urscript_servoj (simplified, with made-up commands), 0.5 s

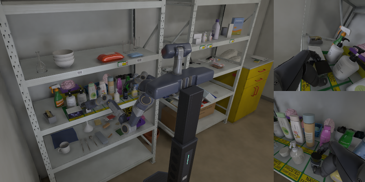R joints 7 53 -47 77 33 -65 51, 611 69 92, 0 52 -85, 100 4 3, 48, tips 15 16 124, 23 78 125, 6 78 126, -10 40 65, -21 39 59. L joints 49 29 -35 90 -17 -61 102, 598 476 74, 81 2 -59, 2 -100 -1, 66, tips 15 -6 125, 24 -87 125, 7 -87 125, -10 -40 66, -21 -39 59. Torso joints 747. Base. Camera -796 875 942, 74 -49 -47, -55 -83 0
right: servoj([0.1200, 0.9225, -0.8116, 1.3431, 0.5756, -1.1379, 0.8979])
right: rq_move(129)
right: set_thumb([0.015, 0.016, 0.124])
right: set_index([0.023, 0.078, 0.125])
right: set_middle([0.006, 0.078, 0.126])
right: set_ring([-0.010, 0.040, 0.065])
right: set_little([-0.021, 0.039, 0.059])
left: servoj([0.8496, 0.5009, -0.6043, 1.5770, -0.2991, -1.0600, 1.7806])
left: rq_move(80)
left: set_thumb([0.015, -0.006, 0.125])
left: set_index([0.024, -0.087, 0.125])
left: set_middle([0.007, -0.087, 0.125])
left: set_ring([-0.010, -0.040, 0.066])
left: set_little([-0.021, -0.039, 0.059])
set_torso([0.747])
set_base([0.000, 0.000, 0.0000])

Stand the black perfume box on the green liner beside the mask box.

right: servoj([0.2665, 0.9334, -0.7753, 1.5758, 0.6283, -1.3275, 0.9061])
right: rq_move(128)
right: set_thumb([0.016, 0.015, 0.124])
right: set_middle([0.006, 0.079, 0.125])
right: set_ring([-0.010, 0.041, 0.065])
right: set_little([-0.021, 0.039, 0.060])
left: servoj([0.9141, 0.4383, -0.5854, 1.7740, -0.2482, -1.1642, 1.6590])
left: set_middle([0.007, -0.088, 0.125])
